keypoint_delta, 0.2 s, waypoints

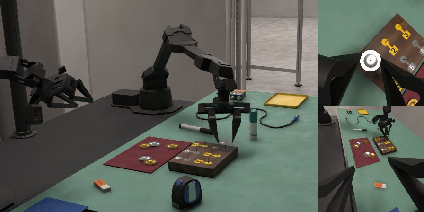R -217 359 1323, 68 58 45, 70 -34 -63, 66. L 168 515 1440, -3 88 -48, -100 -2 2, 38. Camera 573, -1 27 96, 100 4 0

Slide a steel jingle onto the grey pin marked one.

R500500500500499500500500500 L500507501510501499490500500
